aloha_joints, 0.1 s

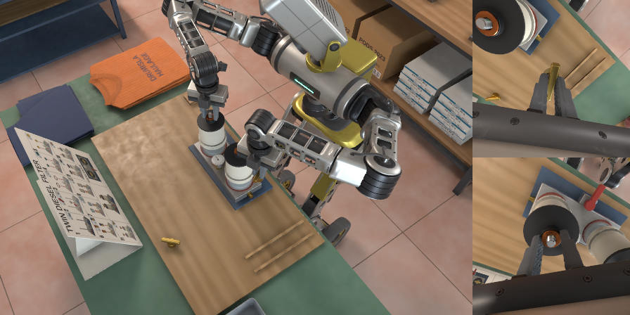R joints 122 50 -103 124 114 -89 39, 337 -173 220, 0 0 -100, -53 85 0, 27. L joints 116 32 -96 107 -66 91 -88, 381 92 238, 0 0 -100, -31 95 0, 11. Torso joints 344. Base. Camera 849 550 1262, -37 -43 -82, -74 67 -2
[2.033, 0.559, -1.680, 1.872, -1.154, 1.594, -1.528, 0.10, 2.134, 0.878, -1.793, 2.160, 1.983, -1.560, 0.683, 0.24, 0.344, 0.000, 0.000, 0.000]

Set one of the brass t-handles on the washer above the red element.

[2.107, 0.419, -1.629, 1.761, -1.058, 1.637, -1.389, 0.00, 2.133, 0.878, -1.795, 2.160, 1.981, -1.558, 0.684, 0.19, 0.344, 0.000, 0.000, 0.000]
